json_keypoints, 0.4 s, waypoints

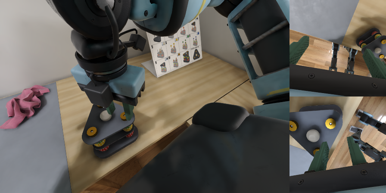R 360 -94 209, 0 0 -100, -84 -54 0, 38. L 515 185 387, 0 0 -100, 0 -100 0, 110. Base. Head -38 48. Camera 205 -48 431, 53 -41 -75, -61 -79 0
{"right": {"points": [360.2, -93.9, 329.0, 385.0, -78.0, 209.1, 335.9, -109.6, 208.9]}, "left": {"points": [515.1, 185.5, 507.3, 515.3, 120.3, 387.4, 515.2, 250.3, 387.2]}, "base": [0.0, 0.0, 0.000], "head": [-0.661, 0.841]}

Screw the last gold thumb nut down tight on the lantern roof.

{"right": {"points": [325.7, -168.0, 362.1, 349.8, -152.8, 241.9, 300.8, -184.4, 242.3]}, "left": {"points": [515.0, 185.5, 507.6, 515.2, 120.3, 387.7, 515.1, 250.3, 387.5]}}
